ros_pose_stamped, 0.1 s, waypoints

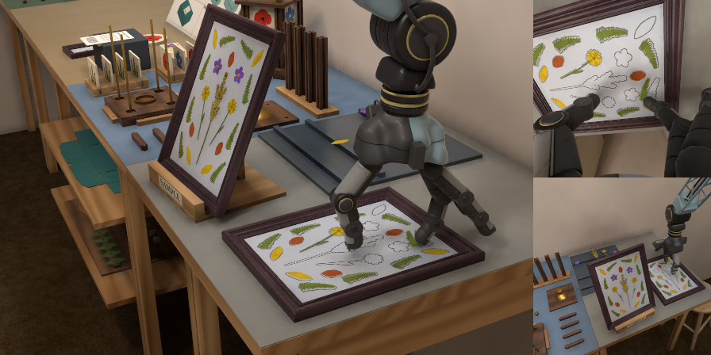R 709 -223 34, -7 0 -100, 98 -16 -7, 75, tips 0 -51 176, 30 125 156, 0 48 179, -30 125 156. Camera 252 -1013 560, 30 85 -44, 93 -36 -4
pose: {position: {x: 0.7088, y: -0.2233, z: 0.0344}, orientation: {x: -0.760, y: -0.649, z: 0.026, w: 0.025}}
gripper: {position: 0.0749}
thumb: {thumb_x: 0.0000, thumb_y: -0.0506, thumb_z: 0.1759}
index: {index_x: 0.0303, index_y: 0.1252, index_z: 0.1564}
middle: {middle_x: 0.0000, middle_y: 0.0476, middle_z: 0.1787}
ring: {ring_x: -0.0303, ring_y: 0.1246, ring_z: 0.1565}

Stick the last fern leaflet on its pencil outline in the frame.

pose: {position: {x: 0.7095, y: -0.2231, z: 0.0345}, orientation: {x: -0.760, y: -0.649, z: 0.021, w: 0.023}}
gripper: {position: 0.0754}
thumb: {thumb_x: 0.0000, thumb_y: -0.0504, thumb_z: 0.1759}
index: {index_x: 0.0303, index_y: 0.1259, index_z: 0.1564}
middle: {middle_x: 0.0000, middle_y: 0.0487, middle_z: 0.1777}
ring: {ring_x: -0.0303, ring_y: 0.1245, ring_z: 0.1564}
